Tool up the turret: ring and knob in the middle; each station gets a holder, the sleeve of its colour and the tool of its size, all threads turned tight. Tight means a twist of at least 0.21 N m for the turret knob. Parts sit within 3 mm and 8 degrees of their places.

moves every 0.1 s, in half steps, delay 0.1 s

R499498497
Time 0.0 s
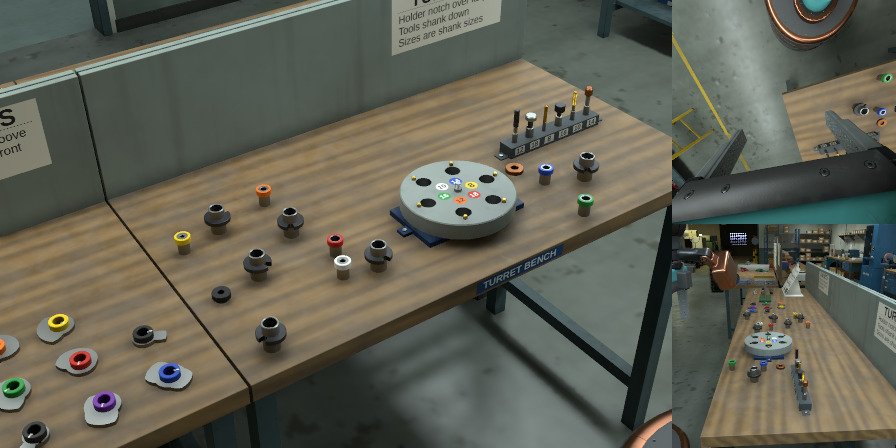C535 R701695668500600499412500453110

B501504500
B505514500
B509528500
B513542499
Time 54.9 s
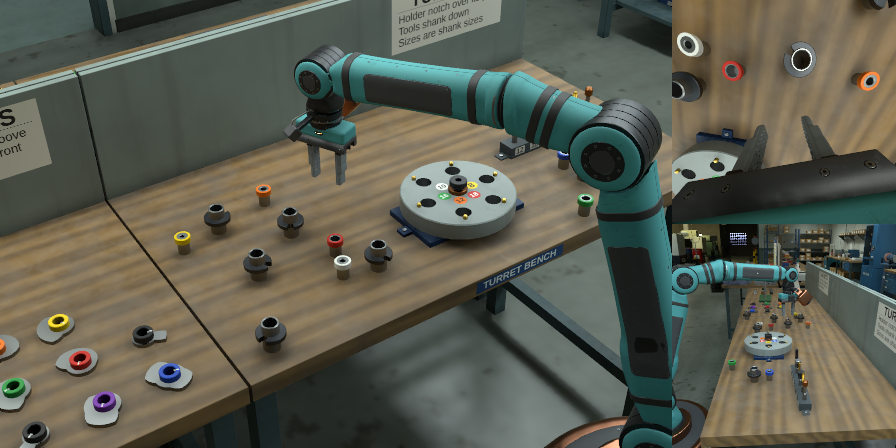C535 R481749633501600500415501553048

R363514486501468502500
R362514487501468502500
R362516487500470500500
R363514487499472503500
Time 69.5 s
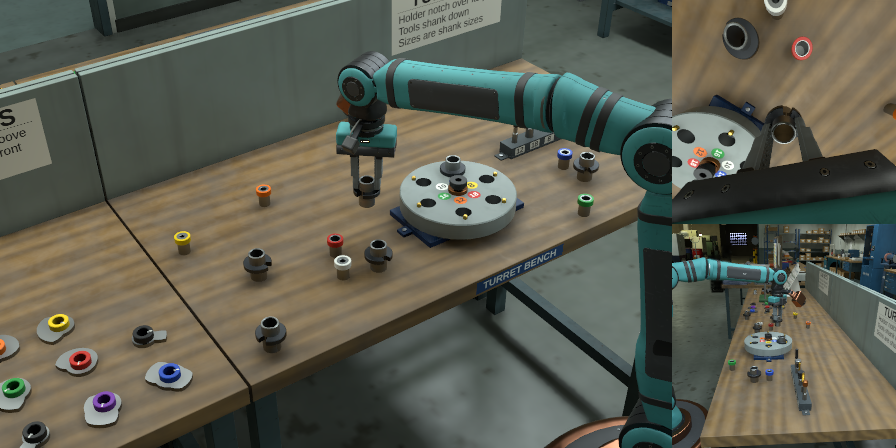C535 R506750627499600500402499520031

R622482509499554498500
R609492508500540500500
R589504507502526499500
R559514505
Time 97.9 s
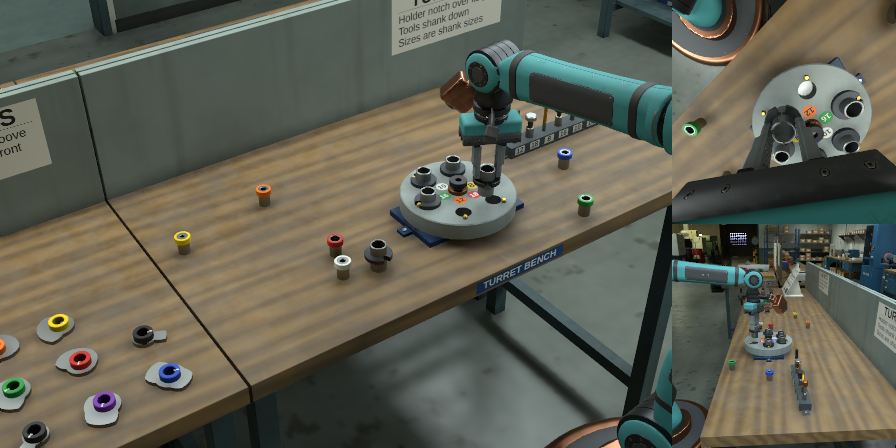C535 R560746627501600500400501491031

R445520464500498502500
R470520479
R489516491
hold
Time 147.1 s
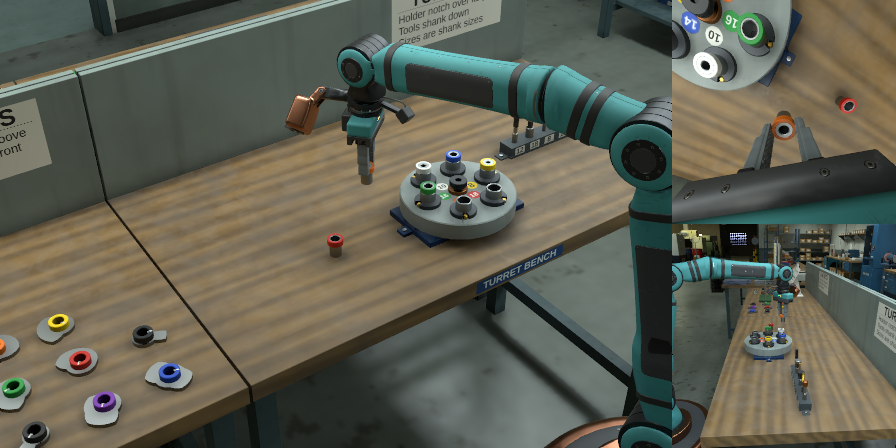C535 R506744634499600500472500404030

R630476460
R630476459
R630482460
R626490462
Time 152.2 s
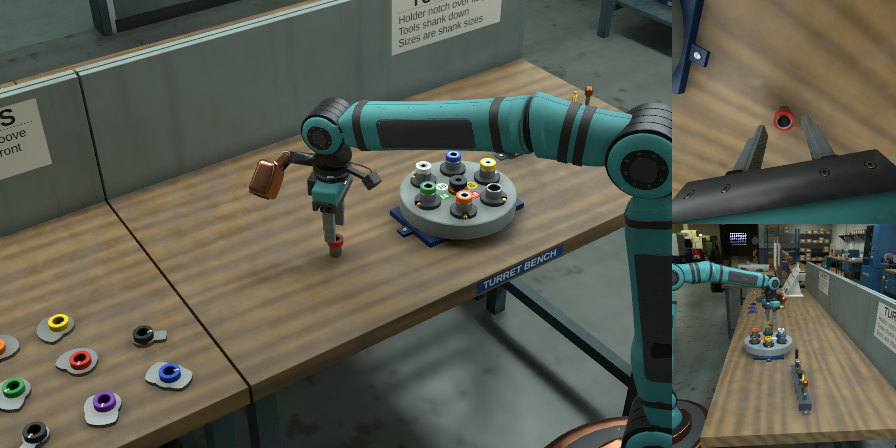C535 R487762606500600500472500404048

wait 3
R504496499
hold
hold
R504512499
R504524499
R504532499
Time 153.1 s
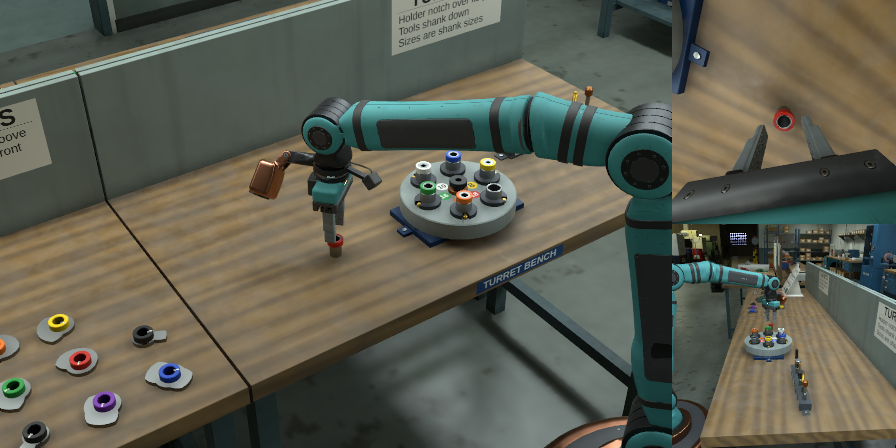C535 R487762606500600500472500404048

R504526499
R502514499
R504506499
hold
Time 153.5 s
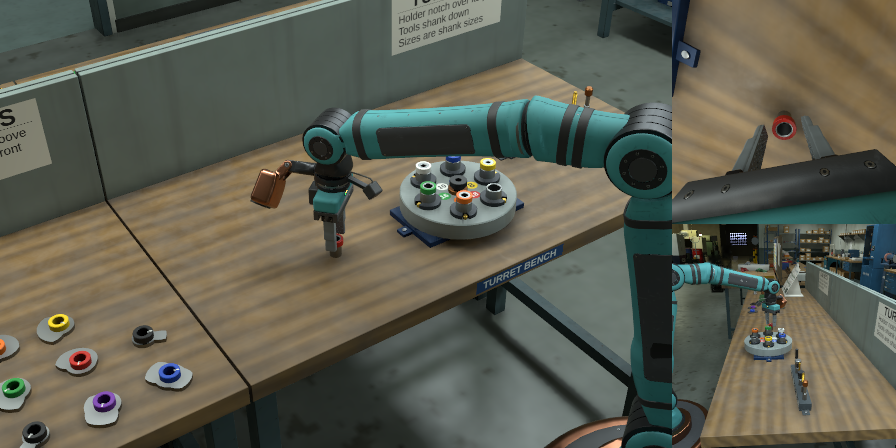C535 R487767606500600500472500404048

R504498499500500500460
R502496499500500500460
R502496499500500500460
R502498499500500500490
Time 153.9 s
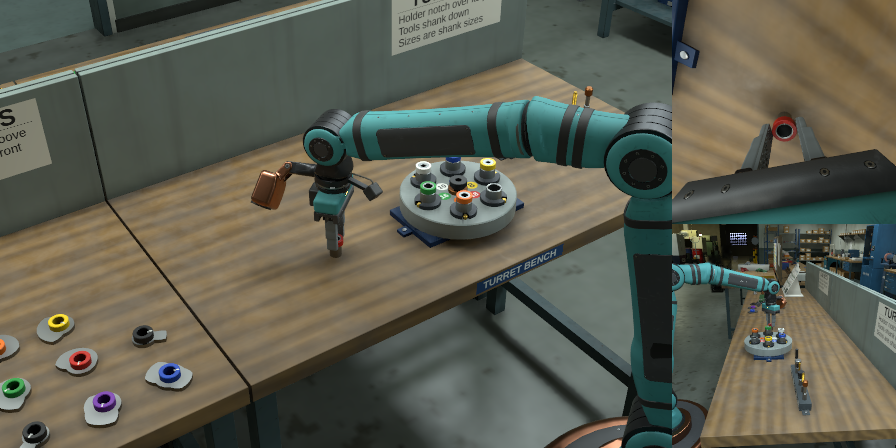C535 R487768606500600500472500404030

R502494499501500502490
R506476500501500502490
R513454502
R538428510
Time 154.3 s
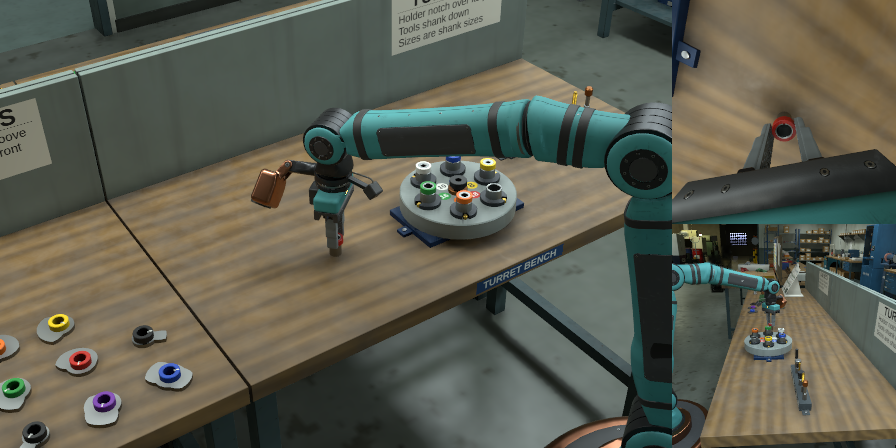C535 R487766606500600500472500404030

R566412518
R593412527
R611422532
R620440534
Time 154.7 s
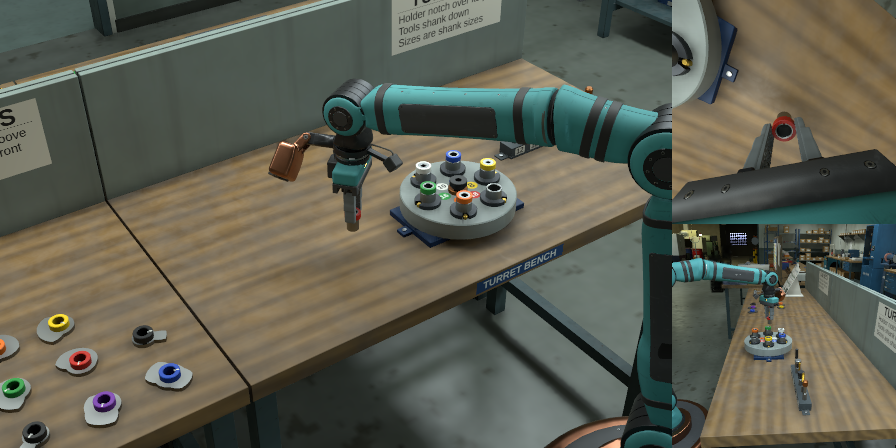C535 R499753610499600500472500404030

R627448537
R629456538501500498500
R632460539
R632462539
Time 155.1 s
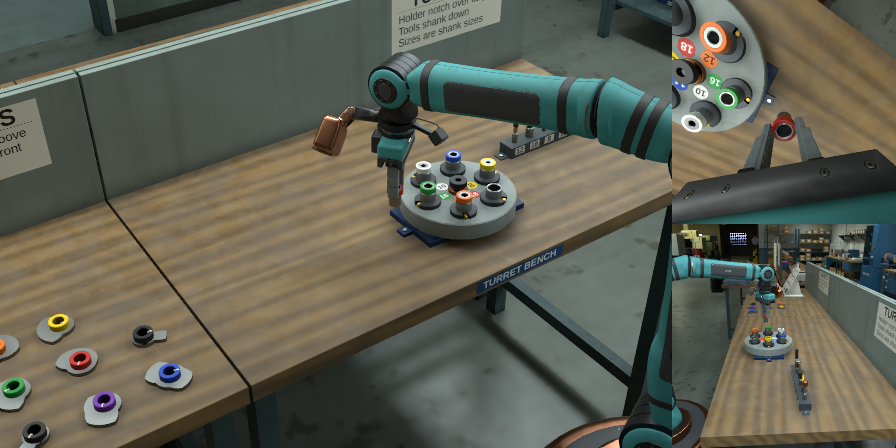C535 R520744616499600500472500404030

R632464539
R632466539
R634472538
R634484538
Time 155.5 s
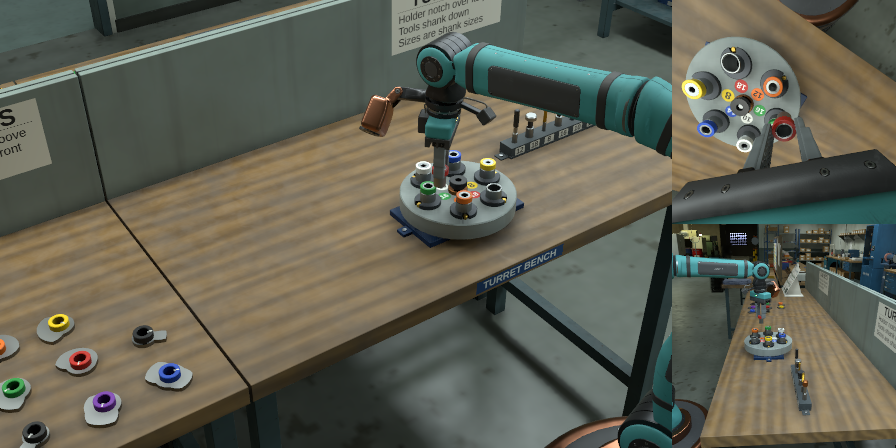C535 R539739622499600500472500404030

R629498538
R611518533
R584538526
R552542516
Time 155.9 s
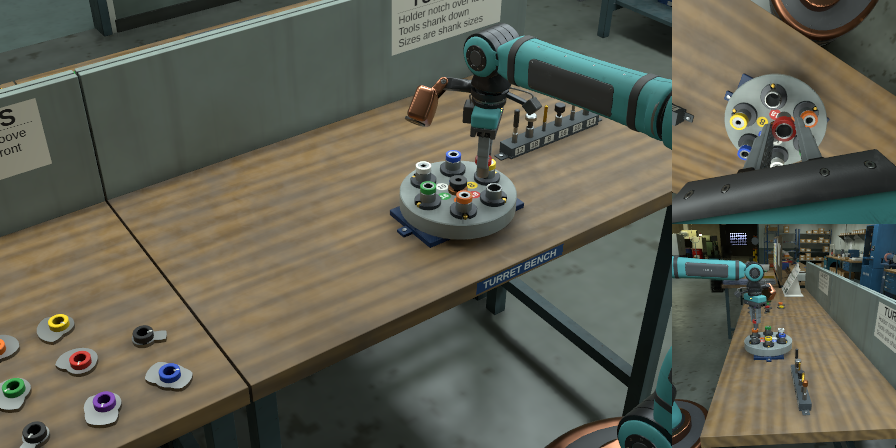C535 R562739629499600500472500404030

R528536509
R511522501
hold
hold
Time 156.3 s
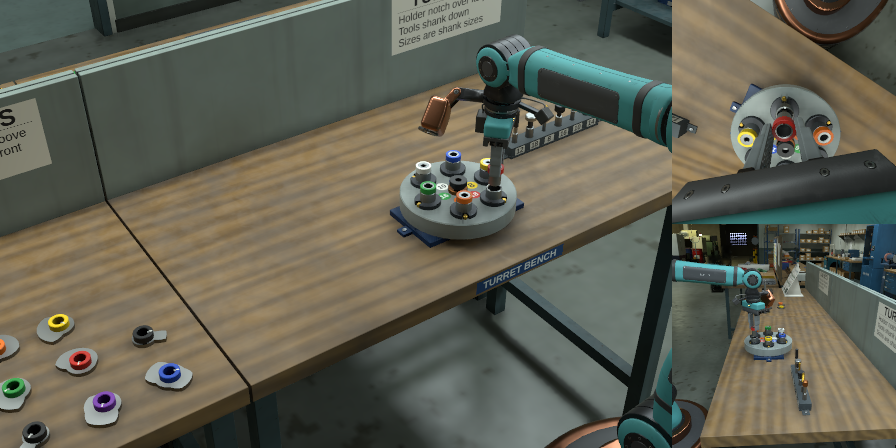C535 R567745631500600500472500404030

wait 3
R500498500
hold
R499498498
R499498498
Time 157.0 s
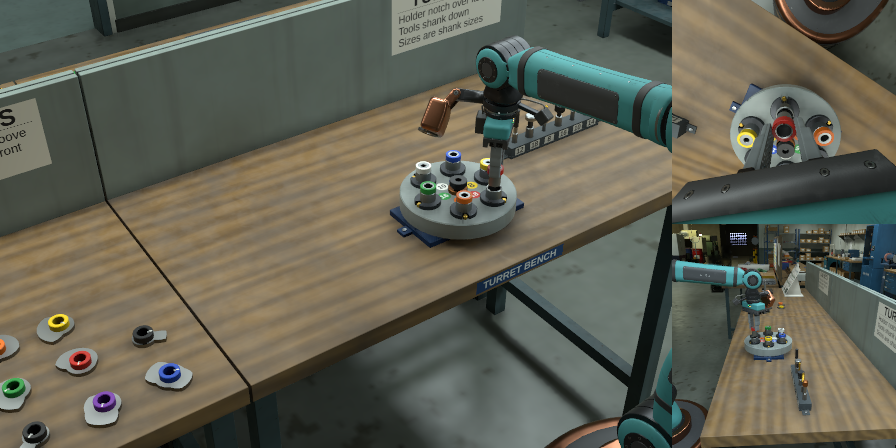C535 R567746631500600500472500404030

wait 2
R503502497
R503506497
R503514497
R503522497
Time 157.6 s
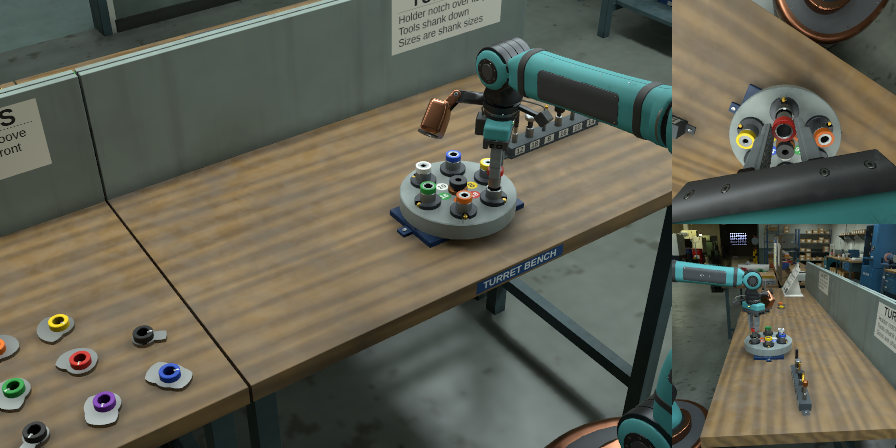C535 R567747631500600500472500404030

R501530498
R501534498
R501530498
R501524498
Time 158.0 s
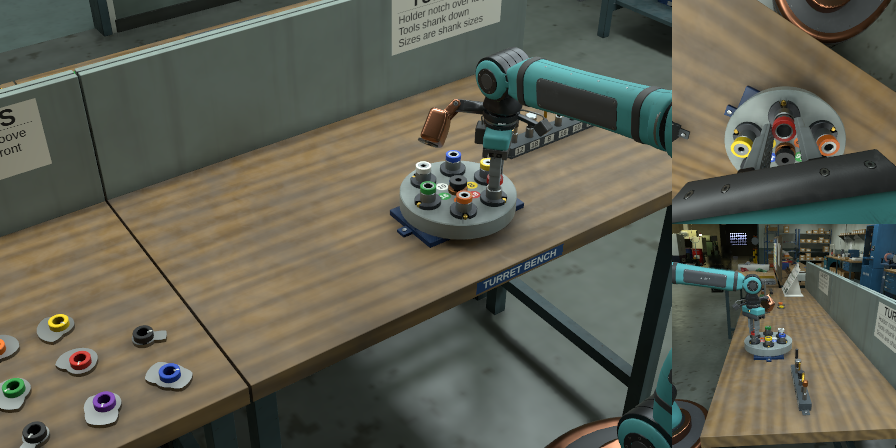C535 R567752630500600500472500404030

hold
hold
hold
R502500499500500500518
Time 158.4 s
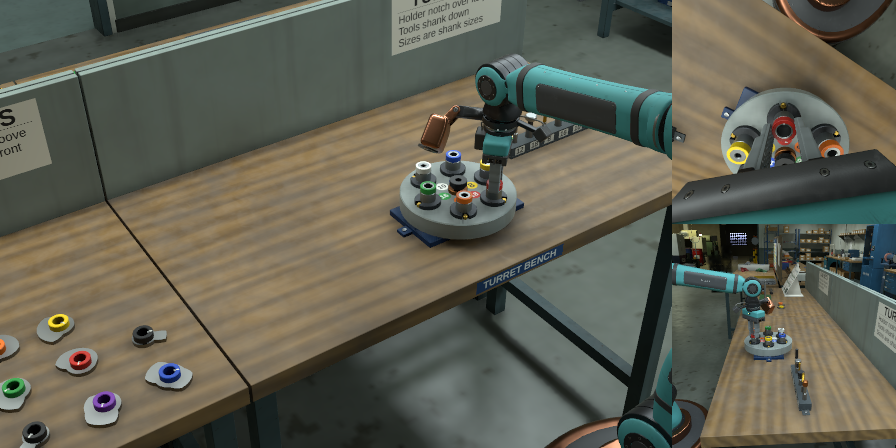C535 R567754630500600500472500404030

hold
hold
hold
R501494498
R501478498
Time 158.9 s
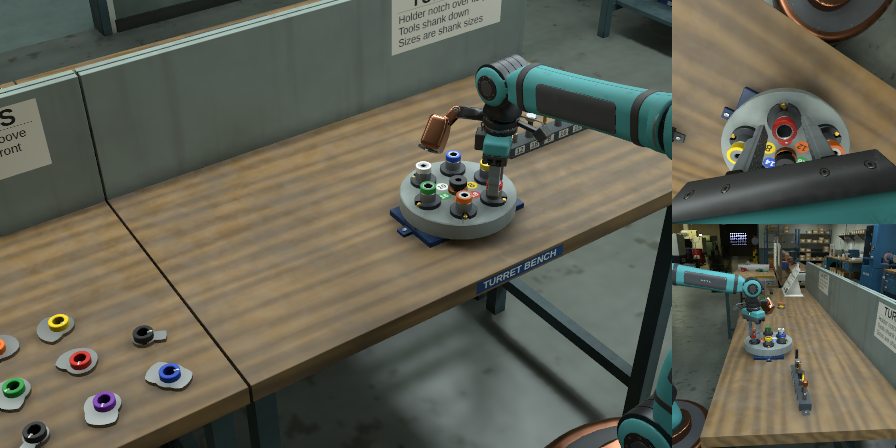C535 R567755631500600500472500404048

R502458499500500500475
R510440512
R521434527
R540452559500496500500
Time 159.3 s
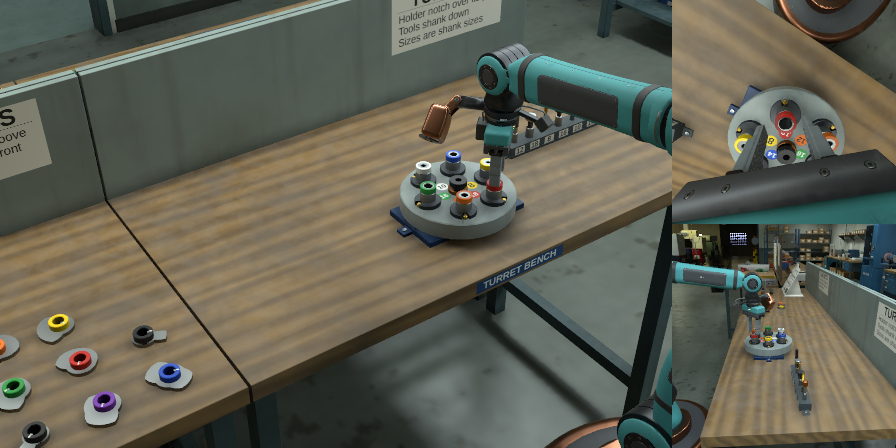C535 R568748631500600500472500404048

R558474585500494500500
R570492605500490500500
R576500612500490500500
R576500613502490500500
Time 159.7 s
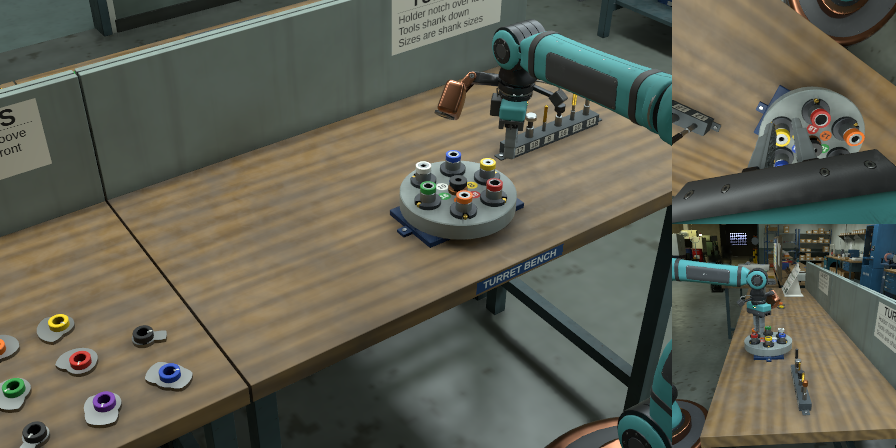C535 R577743646499600500475500403023

R578502613501490498500
R578502614502488498500
R579502614502488498500
R577502614502488500500
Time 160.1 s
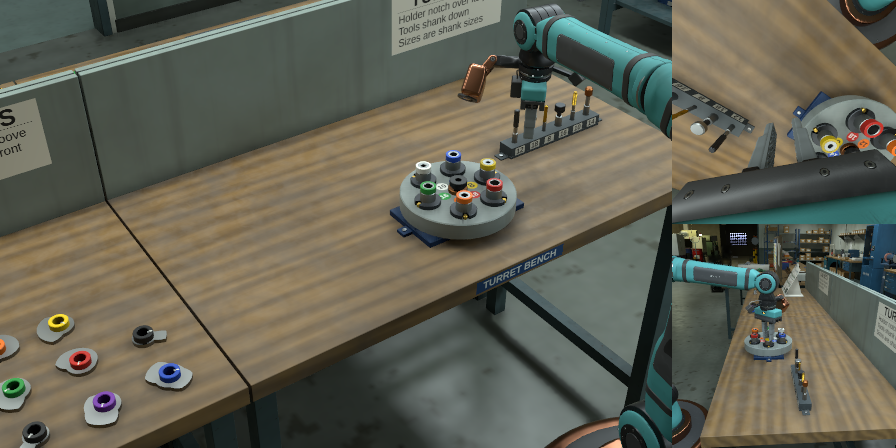C535 R590744665499600500482499402023

R576500613502490500500
R576500614502490498500
R576500615502488498500
R576502614502488498500
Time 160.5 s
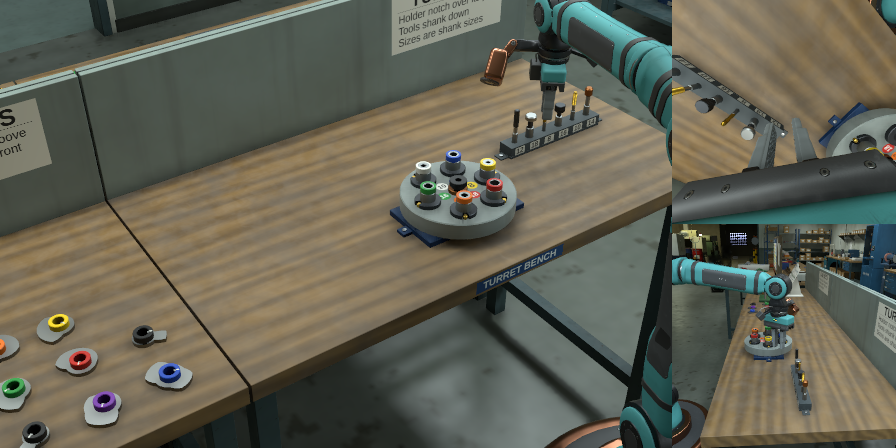C535 R603744685499600500488500401023

R576502613500488500500
R576502610500490498500
R574500607500492498500
R565502597502494498500
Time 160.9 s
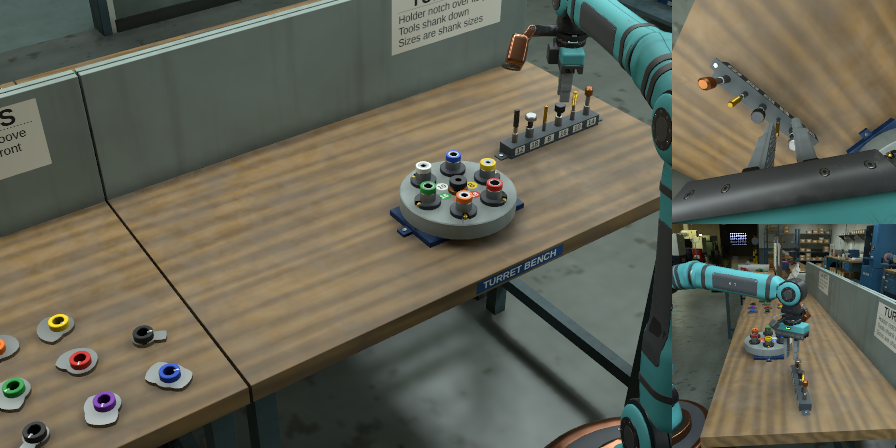C535 R616745705499600499495499400023

R556502582
R538508557502498500500
R523510533
R510508514
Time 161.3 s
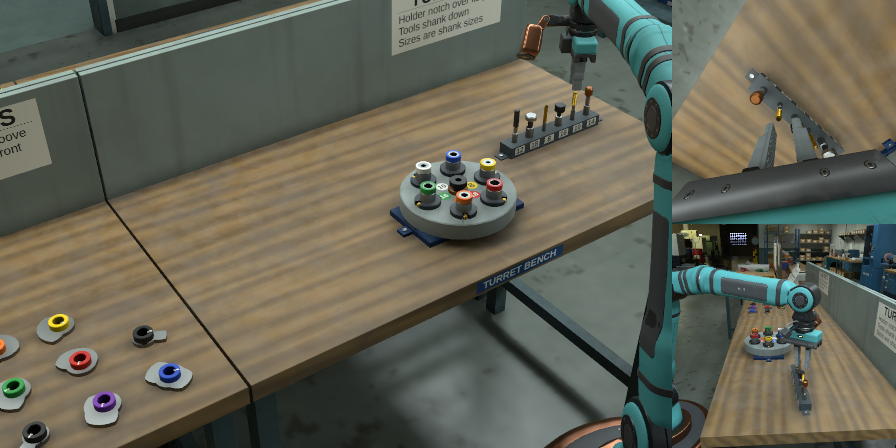C535 R625746718499600500497500400023

hold
hold
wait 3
R498498496
R496496496
